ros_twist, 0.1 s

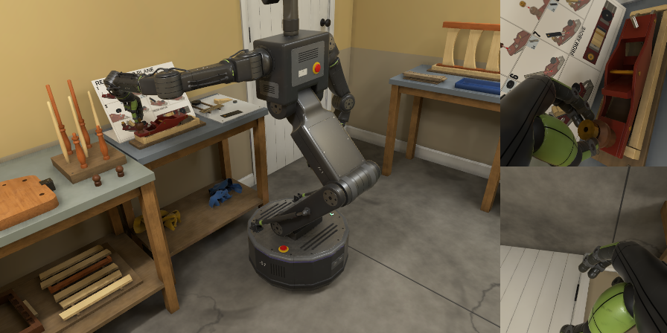R 181 -361 435, 81 -59 4, 15 13 -98, 70, tips 15 5 124, 24 89 125, 6 90 126, -10 40 66, -22 39 60. L 450 517 880, -1 0 -100, -71 71 1, 19, tips 15 -30 124, 23 -64 125, 6 -63 125, -10 -42 56, -22 -42 51. Base. Camera -1033 1173 1443, 67 -57 -48, -68 -73 -7

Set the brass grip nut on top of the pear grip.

right_twist: {linear: {x: 0.000, y: 0.000, z: 0.000}, angular: {x: 0.00, y: 0.00, z: 0.00}}
right_gripper: {position: 0.070}
right_thumb: {thumb_x: 0.000, thumb_y: 0.000, thumb_z: 0.000}
right_index: {index_x: 0.000, index_y: 0.000, index_z: 0.000}
right_middle: {middle_x: 0.000, middle_y: 0.000, middle_z: 0.000}
right_ring: {ring_x: 0.000, ring_y: 0.000, ring_z: 0.000}
right_little: {little_x: 0.000, little_y: 0.000, little_z: 0.000}
left_twist: {linear: {x: 0.000, y: 0.000, z: 0.000}, angular: {x: -0.05, y: 0.02, z: -0.06}}
left_gripper: {position: 0.004}
left_thumb: {thumb_x: 0.000, thumb_y: 0.000, thumb_z: 0.000}
left_index: {index_x: 0.009, index_y: -0.007, index_z: 0.012}
left_middle: {middle_x: -0.010, middle_y: -0.010, middle_z: 0.012}
left_ring: {ring_x: 0.000, ring_y: 0.000, ring_z: 0.000}
left_little: {little_x: 0.000, little_y: 0.000, little_z: 0.000}
cmd_vel: {linear: {x: 0.000, y: 0.000}, angular: {z: 0.00}}
